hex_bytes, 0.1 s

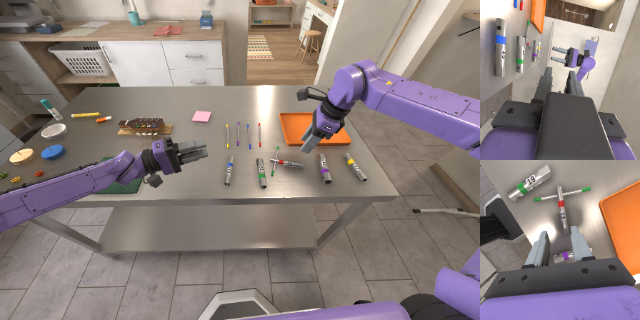R 207 394 416, -25 97 7, 27 0 96, 39. L -109 376 375, 94 0 35, 0 -100 0, 28. Camera 521, 0 75 66, 100 0 0

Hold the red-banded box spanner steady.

done
